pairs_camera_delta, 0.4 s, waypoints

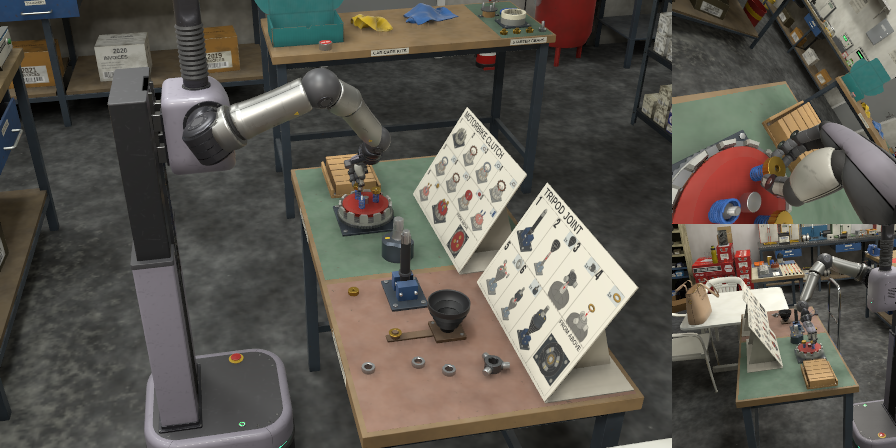R 61 -109 2158, 3 85 52, -39 -47 79, 17, tips 14 24 104, 20 54 105, 5 54 104, -8 36 47. Base. Camera 1123, -2 -86 -52

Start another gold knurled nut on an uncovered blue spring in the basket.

position x=-1 y=+1 z=+1 rotation rx=+1.1 ry=+51.1 rz=+31.3 grip=-14 thumb thumb_x=+2 thumb_y=+22 thumb_z=-8 index index_x=-1 index_y=-9 index_z=-3 middle middle_x=+0 middle_y=-11 middle_z=-5 ring ring_x=+0 ring_y=+0 ring_z=+0 | base forward=+0 left=+0 turn_left=+0.0
